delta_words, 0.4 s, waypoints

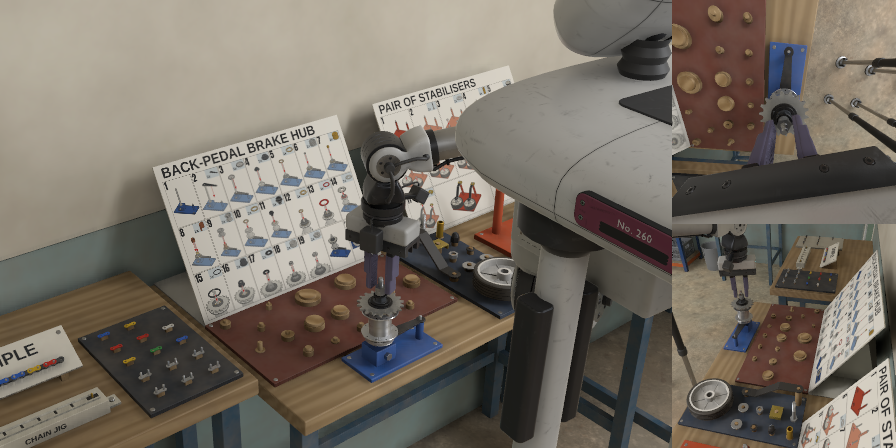R 77 798 1305, 0 100 0, 84 0 -55, 24. Camera 948, 0 47 88, 100 -1 0

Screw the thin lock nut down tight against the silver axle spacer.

R right 0 ccw 51 close 1
